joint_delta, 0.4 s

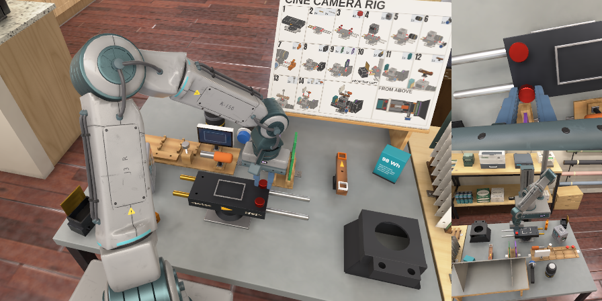R joints -32 37 -67 120 44 53 123, 451 -151 113, 1 0 -100, 8 100 0, 23. Torso joints 580. Base. Camera -112 -196 795, 68 18 -71, 23 -97 -2

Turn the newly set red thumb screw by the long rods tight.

R504502504499499502495511
